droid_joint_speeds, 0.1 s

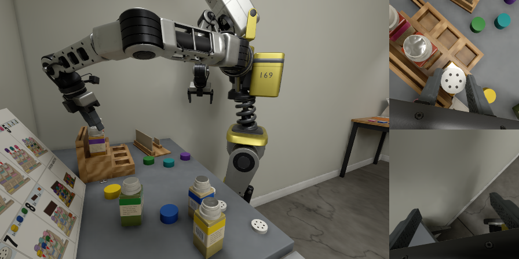R joints 142 -8 -132 135 -60 67 0, 253 -165 252, 12 -64 -76, -98 -19 0, 110. L joints 92 59 -106 67 121 -81 -102, 480 364 191, -10 -40 -91, -97 26 0, 37. Torso joints 488. Base. Camera -20 835 344, 28 -93 -25, -95 -30 4

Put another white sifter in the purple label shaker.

[0.02, 0.00, 0.02, 0.05, 0.00, -0.02, 0.04, 0.00, 0.13, 0.08, 0.06, 0.14, -0.05, -0.12, 0.12, 0.75, 0.001, 0.000, 0.000, 0.00]
